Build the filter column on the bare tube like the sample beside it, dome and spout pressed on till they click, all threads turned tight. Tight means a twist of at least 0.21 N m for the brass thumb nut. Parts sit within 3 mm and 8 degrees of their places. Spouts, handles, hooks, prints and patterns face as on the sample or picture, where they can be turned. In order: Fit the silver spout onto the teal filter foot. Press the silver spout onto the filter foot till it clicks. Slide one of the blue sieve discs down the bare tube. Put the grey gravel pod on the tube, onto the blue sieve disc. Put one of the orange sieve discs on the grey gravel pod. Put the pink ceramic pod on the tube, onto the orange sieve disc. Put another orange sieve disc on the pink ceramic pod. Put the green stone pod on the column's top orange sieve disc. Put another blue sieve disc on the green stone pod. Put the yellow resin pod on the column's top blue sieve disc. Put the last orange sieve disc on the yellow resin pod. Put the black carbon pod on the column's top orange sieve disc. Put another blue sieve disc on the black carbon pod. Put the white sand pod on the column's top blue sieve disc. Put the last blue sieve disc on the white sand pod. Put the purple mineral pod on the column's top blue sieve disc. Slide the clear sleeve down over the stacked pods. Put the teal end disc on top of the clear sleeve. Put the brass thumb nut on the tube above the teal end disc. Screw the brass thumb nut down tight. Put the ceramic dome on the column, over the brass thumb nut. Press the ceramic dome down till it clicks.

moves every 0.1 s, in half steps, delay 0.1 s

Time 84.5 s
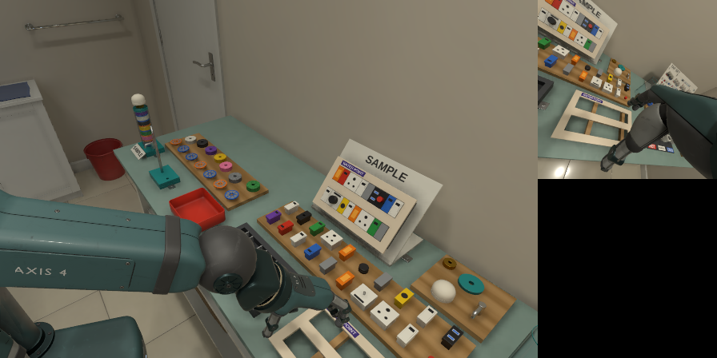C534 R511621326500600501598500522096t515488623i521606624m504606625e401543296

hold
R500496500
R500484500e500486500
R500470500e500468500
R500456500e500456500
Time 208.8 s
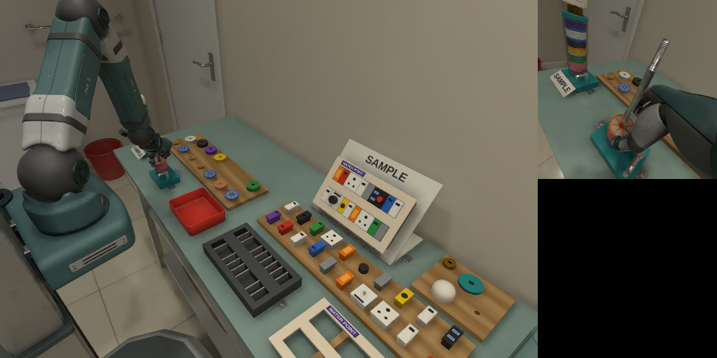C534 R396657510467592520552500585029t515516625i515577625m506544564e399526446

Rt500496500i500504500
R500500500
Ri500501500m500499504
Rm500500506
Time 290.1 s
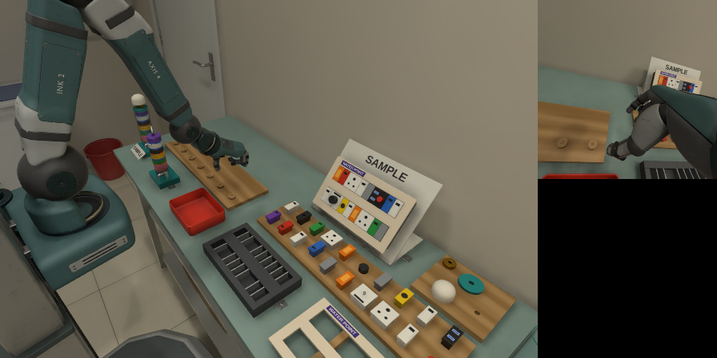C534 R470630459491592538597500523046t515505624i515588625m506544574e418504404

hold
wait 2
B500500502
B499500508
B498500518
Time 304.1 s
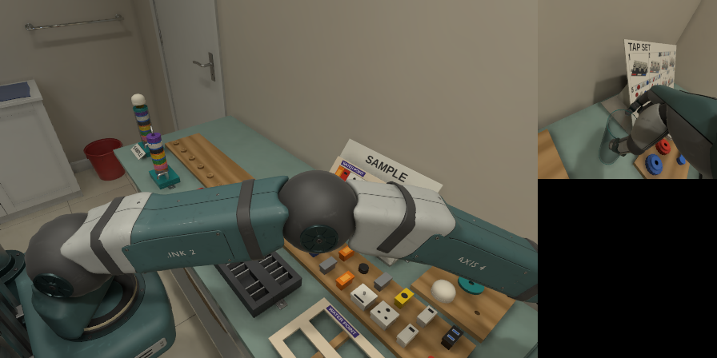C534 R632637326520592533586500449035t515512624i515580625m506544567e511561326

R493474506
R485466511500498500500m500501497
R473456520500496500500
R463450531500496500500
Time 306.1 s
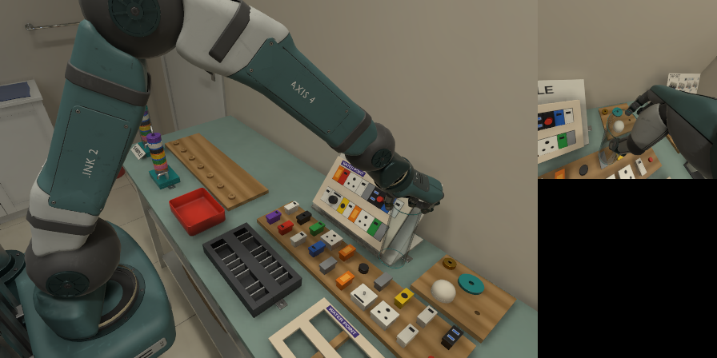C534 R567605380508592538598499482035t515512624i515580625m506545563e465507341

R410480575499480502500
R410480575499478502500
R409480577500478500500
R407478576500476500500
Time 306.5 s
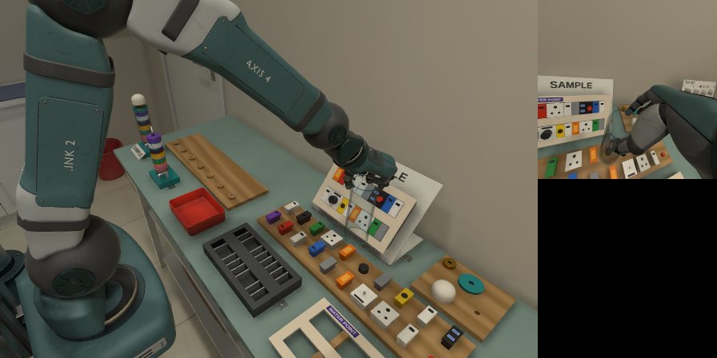C534 R548601394502592538600500496035t515512624i515580625m506545563e453502342

R407478576499476502500
R407480576501476503500
R407480578502476501500
R407480576500474500500
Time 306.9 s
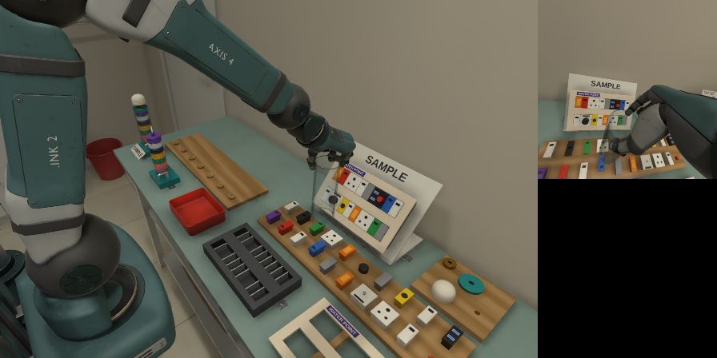C534 R527596410494592538599500515035t515512624i515580625m506545563e442500340

R405480576499472502500
R405480576499472502500
R403480577501472503500
R405480578502474501500
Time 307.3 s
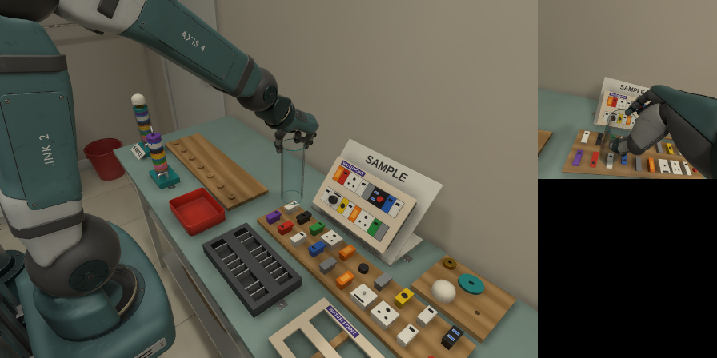C534 R511593423488593536595500531035t515512624i515580625m506545563e438499339

R403480577502472501500
R404482575500472500500
R404480575499474502500
R403480577501474503500
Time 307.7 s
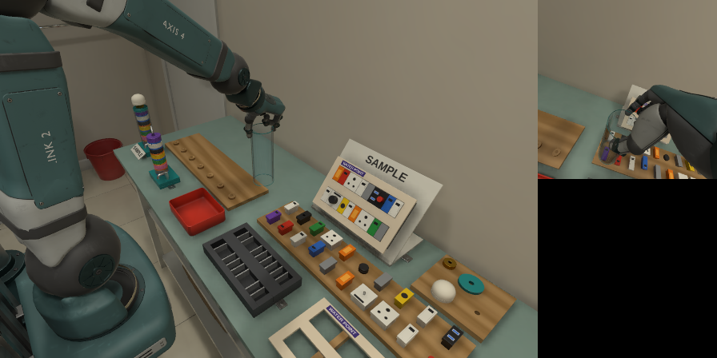C534 R490588439481592533586500551035t515512624i515580625m506545563e435499340

R401480576502474501500
R402482574502474501500
R402480574500474500500
R402482574500476500500
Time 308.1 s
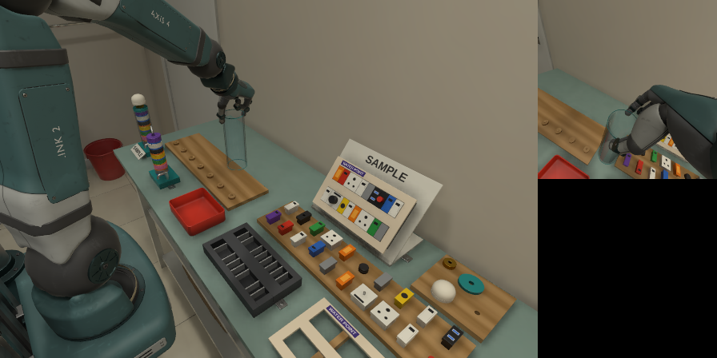C534 R473585452476592530577500564035t515512624i515580625m506545563e434499343

R400482574502476501500
R400482574502478501500
R400482574500478500500
R402482574500478500500
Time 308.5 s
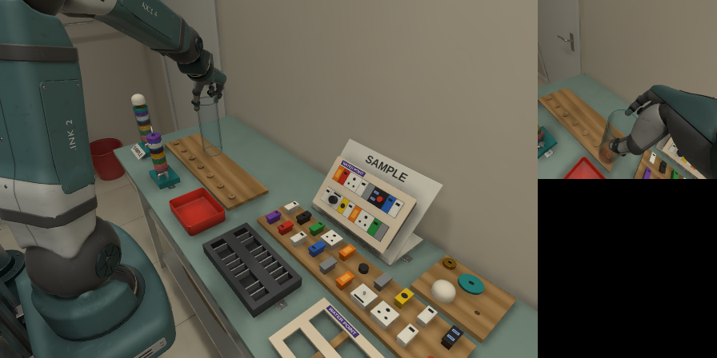C534 R454582466471592525565500576035t515512624i515580625m506545563e434500350

R402484572500480500500
R401484572502482501500
R401484570502482501500
R402484572502482501500
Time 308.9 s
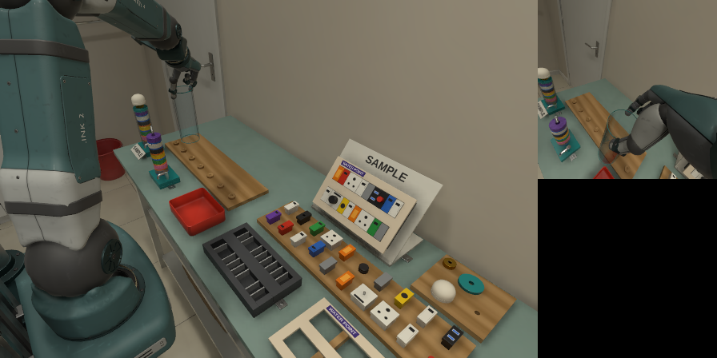C534 R435578481467592520553500585035t515512624i515580625m506545563e432504360

R402486572502484501500
R403490571502484501500
R406492567500486500500
R412496563500486500500
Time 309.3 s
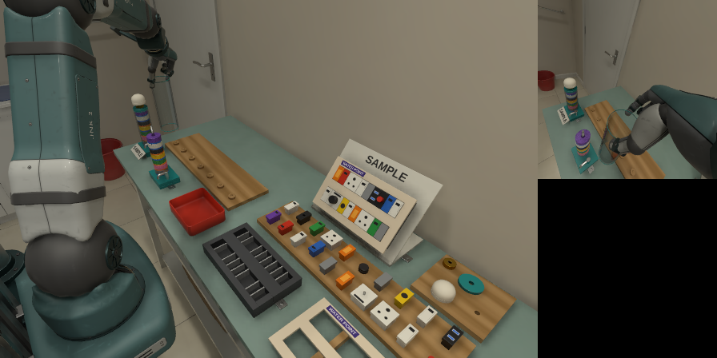C534 R413576497465592516541500591035t515512624i515580625m506545563e426512377

R424506555502490501500
R439518543502492501500
R456528531502494501500
R471536521
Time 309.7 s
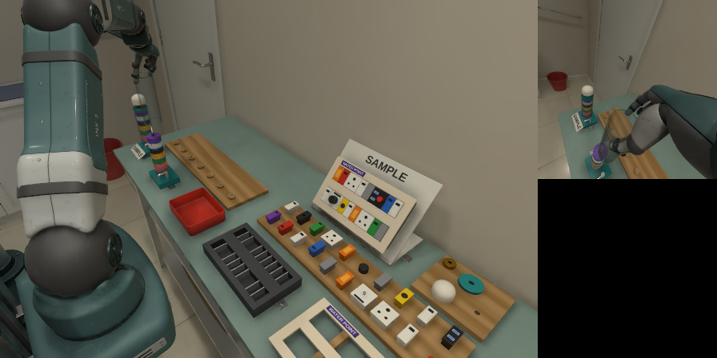C534 R399578508464592513534500594035t515512624i515580625m506545563e422520387

R485540511
R494536504
R499522497
R501506498
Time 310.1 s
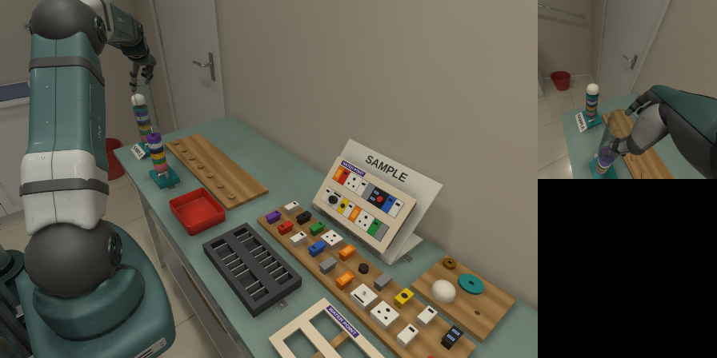C534 R396586511463592513533500594035t515512624i515580625m506545563e421522389

R501498498500500500500
hold
R500500500
R500504500
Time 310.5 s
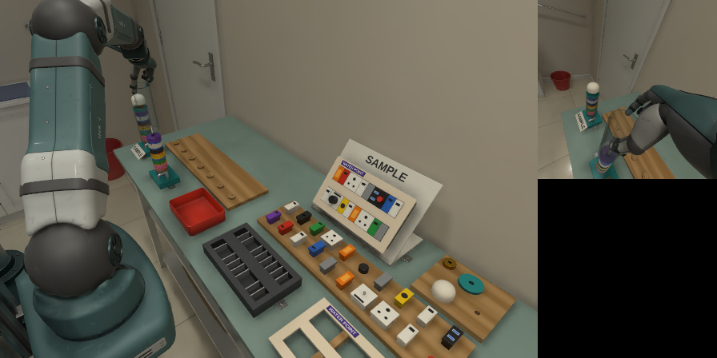C534 R396586510463592513533500594035t515512624i515580625m506545563e421522389

R500510500
hold
R501504498
hold
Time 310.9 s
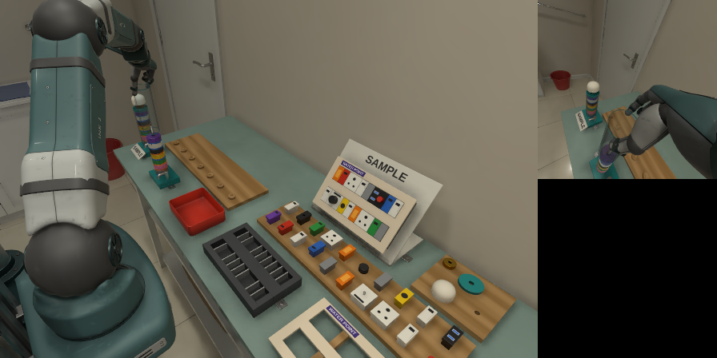C534 R396587511463592513533500594035t515512624i515580625m506545563e421523390

hold
R504504501
R506508502
R506512500
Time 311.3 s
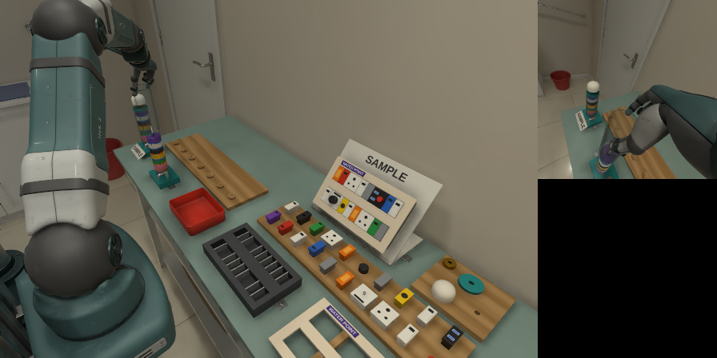C534 R396588510463592513533500594035t515512624i515580625m506545563e421523390

R503516499
R501522498
R500524500
R500516500
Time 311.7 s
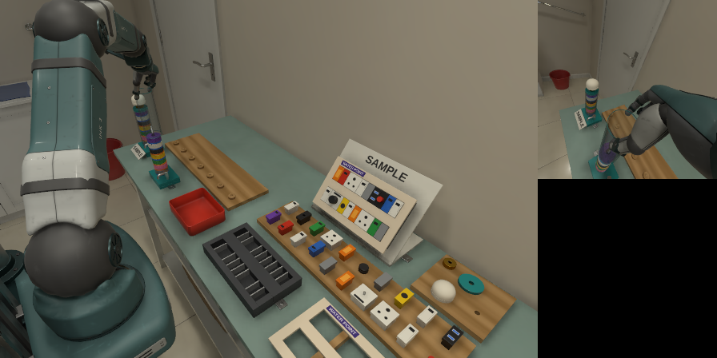C534 R396591511464592513533500594035t515512624i515580625m506545563e421523390

hold
hold
hold
hold
R501518498
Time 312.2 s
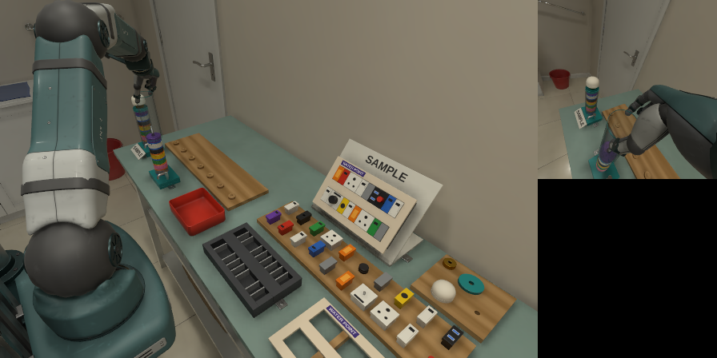C534 R396594511464592513533500594035t515512624i515580625m506545563e421524391

R501540498
R500568500
R499584502
R500594500
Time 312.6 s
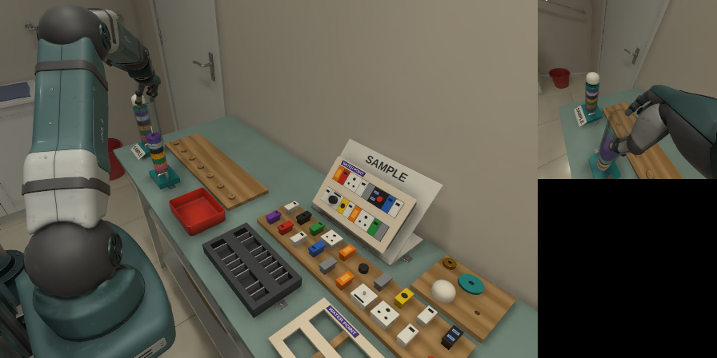C534 R396601511463592513533500594035t515512624i515580625m506545563e421526393

R500592500
R503592499
R503586499
R503564499
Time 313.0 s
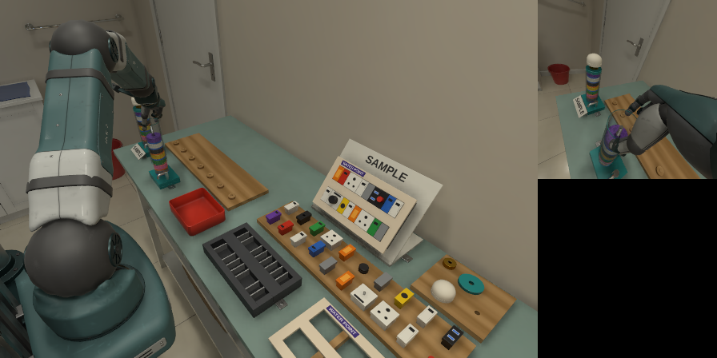C534 R396623511464592513533500594035t515512624i515580625m506545563e420534400

R501542498t500507499i500493499
R501520498t500502500i500497500
Rt500499500i500501500
Rt500497500i500503500
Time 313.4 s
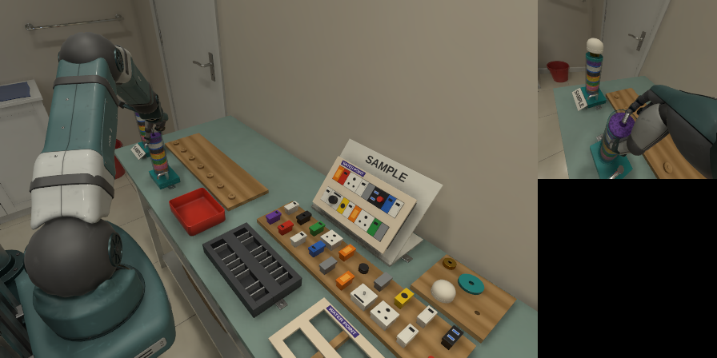C534 R396631511463592513533500594036t515511624i515580625m506545563e419537402

Rt500496500i500505500
hold
Rt500498500m500499502
Rm500499506
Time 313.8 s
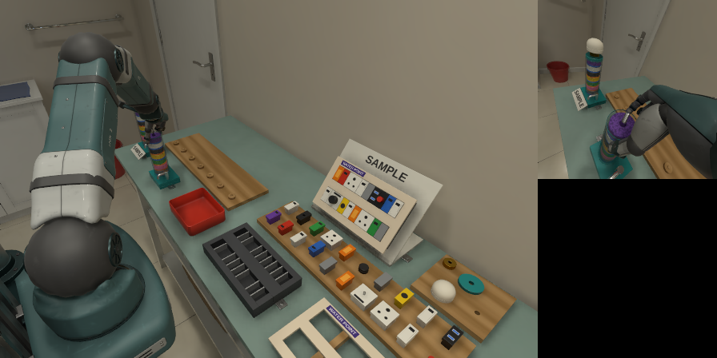C534 R396631511463592513533500594042t515508624i515584625m506545563e420537401

Ri500501500
Rt500501500m500500506
Rt500501500m500500506
hold
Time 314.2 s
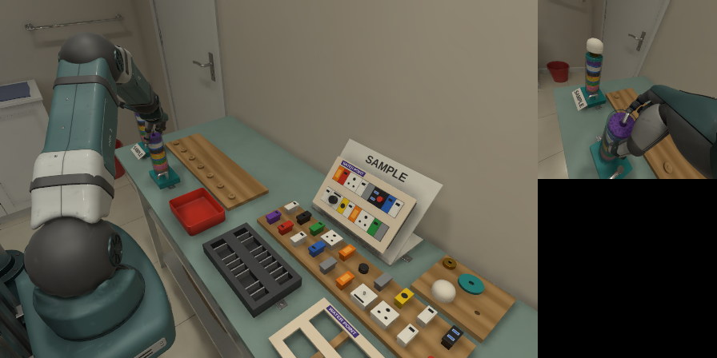C534 R396631511463592513533500594042t515507624i515586625m506544570e420537401

Rm500500503
R500498500t500498500i500503500
R500488500
R505476498t500498500i500502500
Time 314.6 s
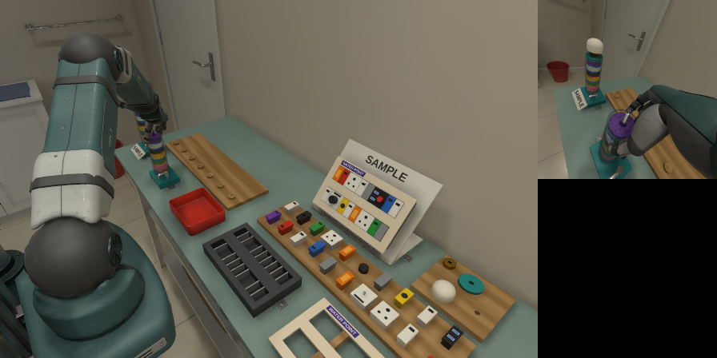C534 R396631511463592513533500594042t515507624i515586625m506544574e420537401

R525462486500504500500
R549456471500508500500
R576460458500512500500
R592468447500514500500
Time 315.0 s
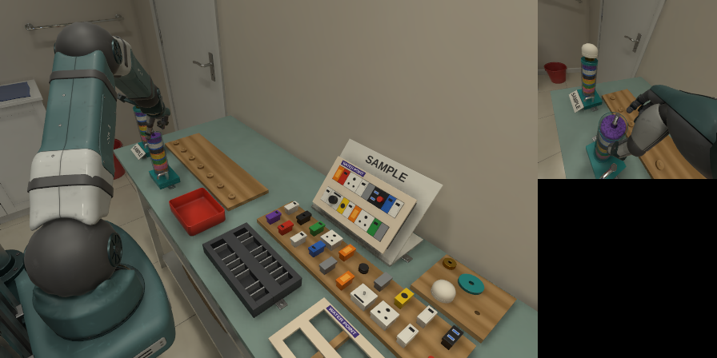C534 R401624508464592514536500593045t515506624i515588625m506544574e422531398

R600476443500516500500
R601482442500516500500
R603486442498518499500
R603488442498518499500
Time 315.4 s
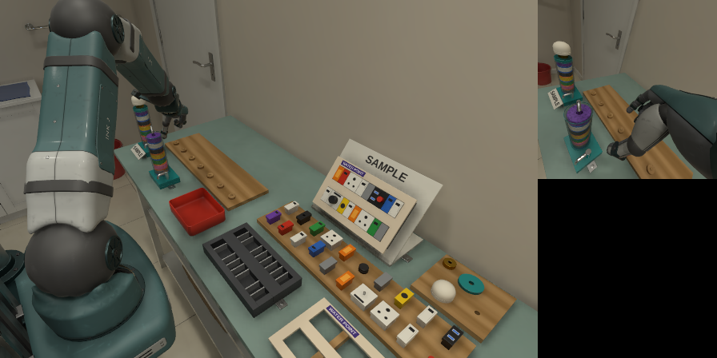C534 R421619497465592518546499589045t515506624i515588625m506544574e429520388

R603490442498518499500
R603492442498520499500
R605494443500520500500
R605496441500520500500
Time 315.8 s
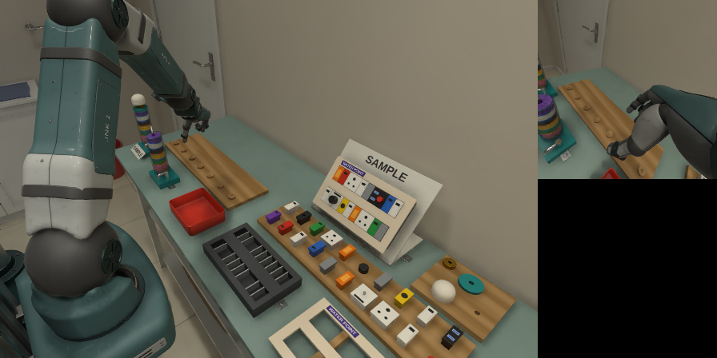C534 R444616483468592523559500581045t515506624i515588625m506544574e437513377

R605496441498522499500
R605496441498522499500
R605500441498522499500
R605502441500522500500
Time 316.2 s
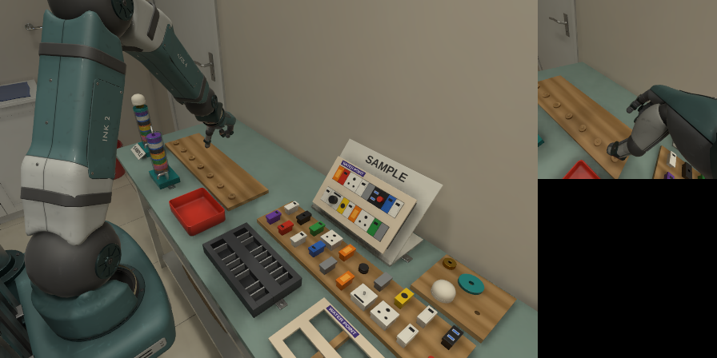C534 R462616473471592527569500572045t515506624i515588625m506544574e441510372

R605502441500524500500
R606502439500524500500
R606504439498524499500
R605504441499522497500
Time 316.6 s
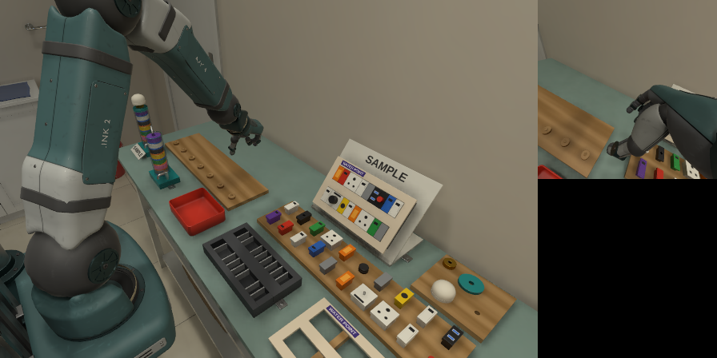C534 R483616460476592531580500560045t515506624i515588625m506544574e447508367

R605506441499524497500
R606506439500524500500
R606508439500524500500
R604510439500524500500
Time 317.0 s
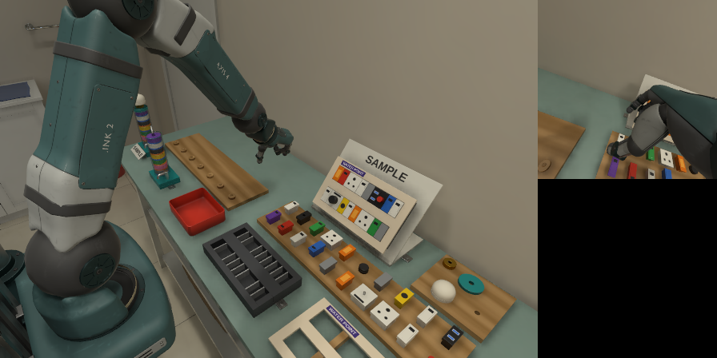C534 R504617449482592535589500545045t515506624i515588625m506544574e453508363

R606512439500524500500
R606512439498522499500
R604512439499522497500
R604514439501522498500
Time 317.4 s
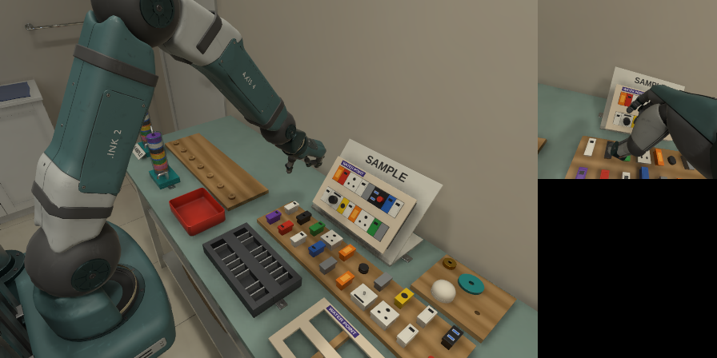C534 R525619437488592537595501530045t515506624i515588625m506544574e460510361

R602516440501522498500
R604518439500522500500
R604518439500520500500
R602520438498520499500
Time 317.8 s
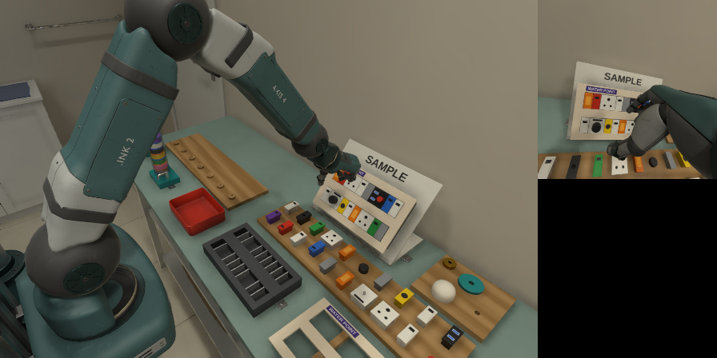C534 R545623425494592539599500515045t515506624i515588625m506544574e469514360

R600522439498518499500
R602524440501518498500
R601524442501518498500
R599526441501516498500
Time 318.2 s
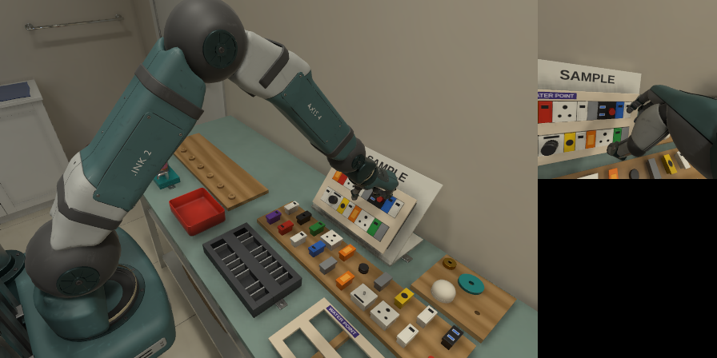C534 R566627413499592539600501501045t515506624i515588625m506544574e480521358

R599530441500516500500
R599532441500516500500
R599536441501514498500
R596538442501514498500
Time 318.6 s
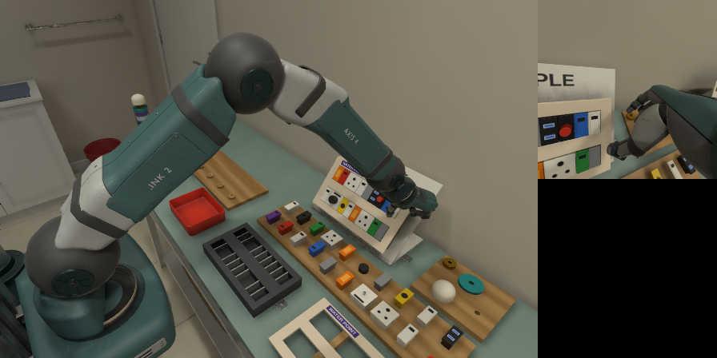C534 R589634400504592539599501488045t515506624i515588625m506544574e495534354

R594542443501512498500
R593546445501512498500
R591552446501512498500
R588560447501510498500
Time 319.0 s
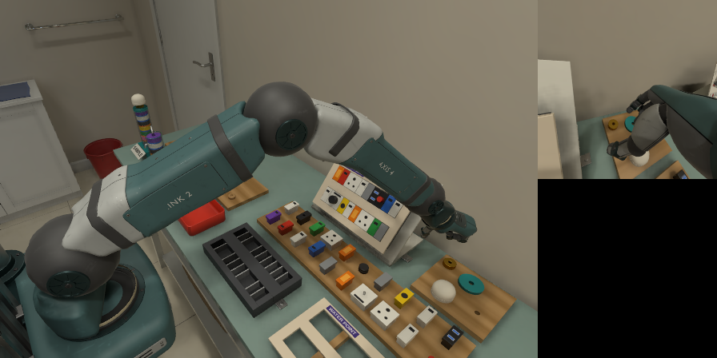C534 R606642390507592538598501480045t515506624i515588625m506544574e503546352

R578570452501508498500
R566578461500508500500
R541570475
R521554489501502498500
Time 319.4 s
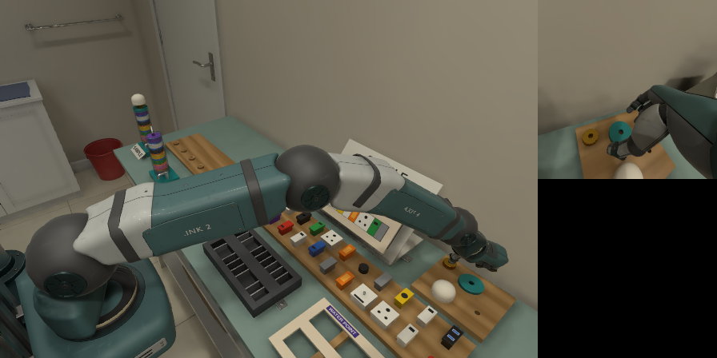C534 R623658379509592537596501473045t515506624i515588625m506544574e512574348

R508528496
hold
R501502498
hold
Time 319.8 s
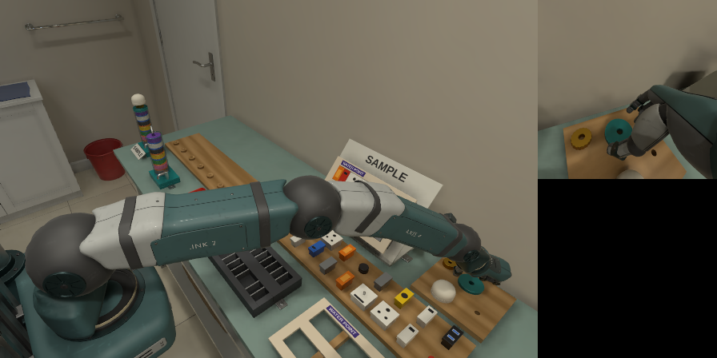C534 R625663379510592537596500473045t515506624i515588625m506544574e513578348

R498502499
R500512500
R500524500
R500530500
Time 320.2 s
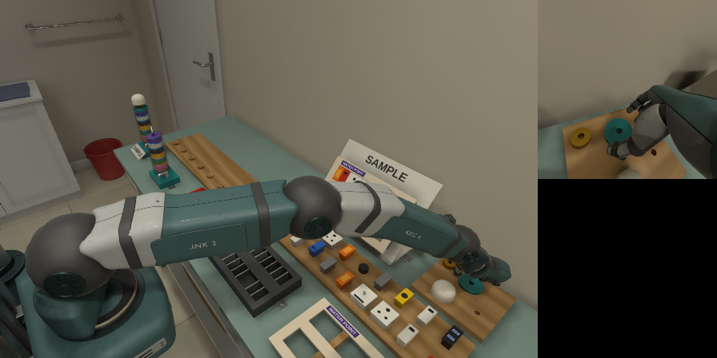C534 R625664378510592537596500473045t515506624i515588625m506544574e513579348

R500524500
R500514500
R500504500
hold
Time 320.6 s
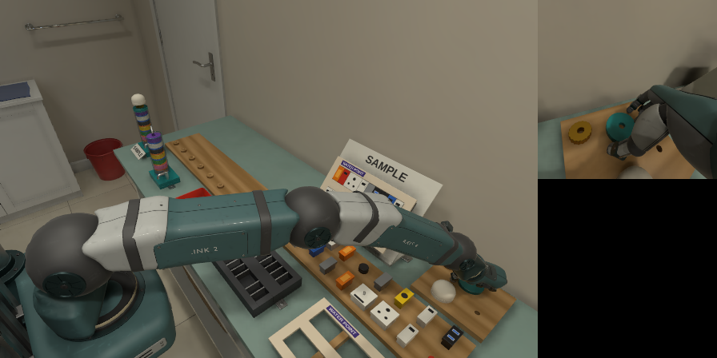C534 R625669378510592537596500473045t515506624i515588625m506544574e513584348

Rt500506500i500495500
R500500500t500502500i500499500
Rt500506500i500495500m500500499
Rt500504500i500495500m500500501
Rt500504500
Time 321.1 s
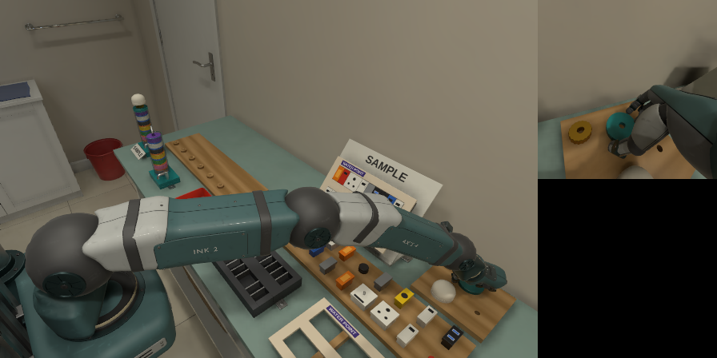C534 R625669378510592537596500473037t515511624i515583626m506544574e513584348

Rt500503500i500495500m500500501
Rt500502500i500497500
Rt501506500i501494500m500500497
Rt501507500i501493500
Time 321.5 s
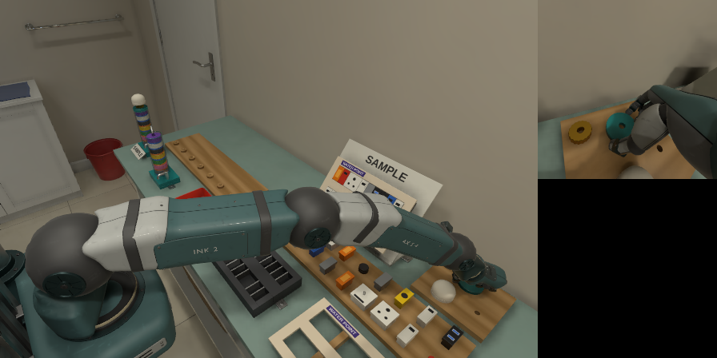C534 R625669378510592537596500473036t515512624i515582626m506544574e513584348

Rt500509499i501492499m500500497
Rm500500497
Ri500492499m500500497
Rm500500497
Rm500500497
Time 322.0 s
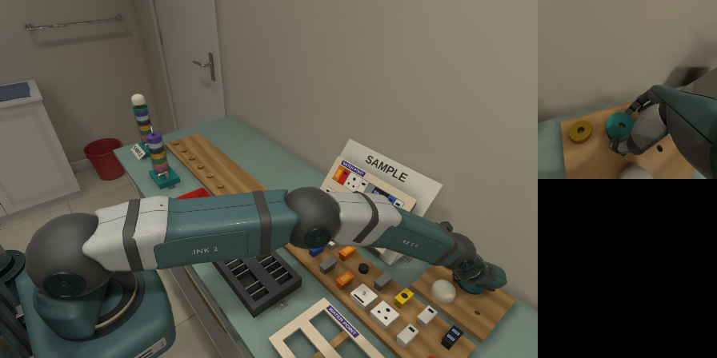C534 R625669379510592537596500473035t515513624i515581625m507544569e513584348

R500492500
R497480501m500500497
R492454504
R482430508500498500500m500500497
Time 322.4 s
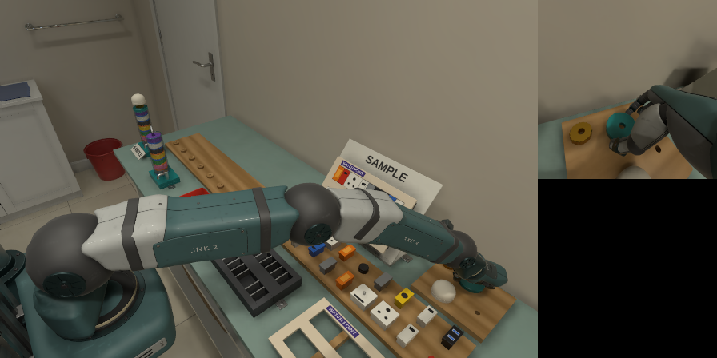C534 R625666379510592538596500473035t515513624i515581625m507544566e513582348

R464414516500496500500
R448410525500494500500
R434414533500492500500m500501499
R426422538499492502500
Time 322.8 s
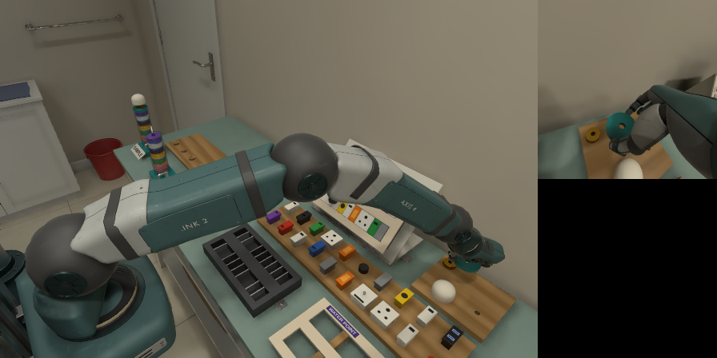C534 R617649382510592538597499475035t515513624i515581625m507544564e509561349

R418430542499490502500
R412438546499490502500
R412446548499488502500
R408450551499488502500
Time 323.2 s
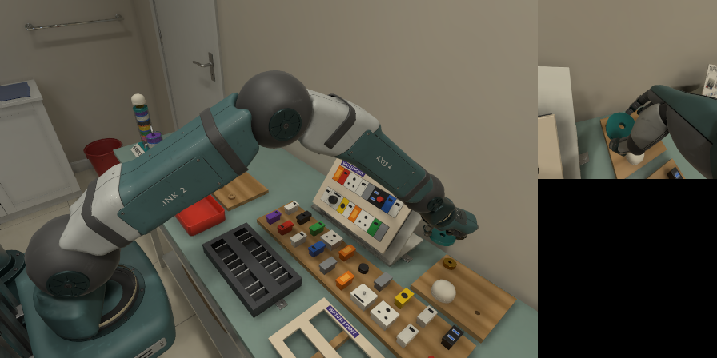C534 R597634392507592538599500483035t515513624i515581625m507545563e497535352

R406456550499486502500
R406458552499486502500
R404464556499486502500
R402466555500484500500
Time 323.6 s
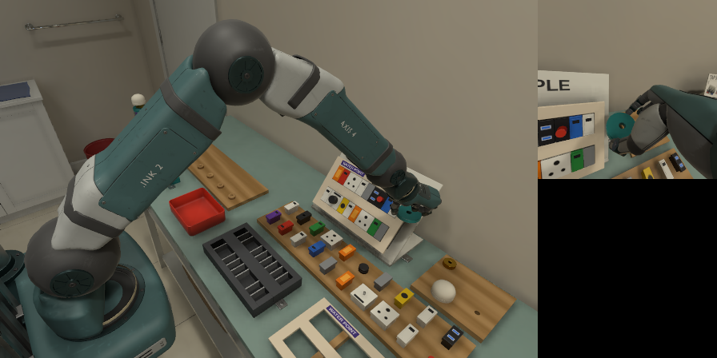C534 R578625402503592539600500492035t515513624i515581625m507545563e484523354

R402470555500484500500
R402472557499484502500
R402476557499482502500
R401478559499482502500
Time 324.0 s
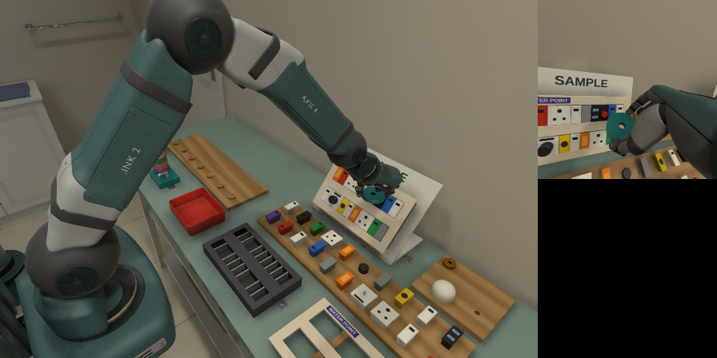C534 R558619413499592539600500504035t515513624i515581625m507545563e473514355

R399480558500480500500
R399482558500480500500
R401484559499480502500
R400484561499480502500
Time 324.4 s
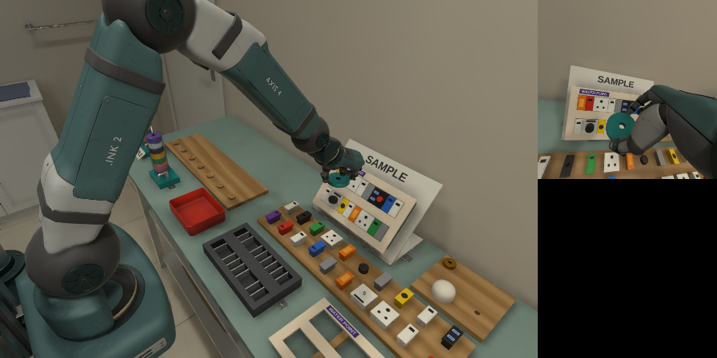C534 R541616423494592538599499516035t515513624i515581625m507545563e465510356

R398486560500478500500
R398488560500478500500
R398490560499478502500
R400490563499476502500
